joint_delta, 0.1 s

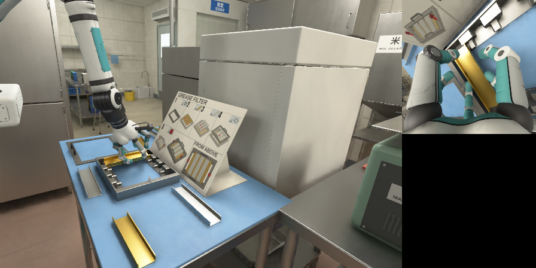R joints 18 36 134 -66 -22 -128, 497 -53 49, 41 22 -88, -91 10 -40, 70, tips 0 -42 147, 41 -13 147, 26 35 146, -26 35 146, -41 -13 147. Torso joints 782. Base. Camera 221 -859 408, 56 77 -32, 82 -58 4

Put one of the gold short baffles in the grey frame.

R500514496523496475485i500500500m492498499r507498498l500500500 B500500500
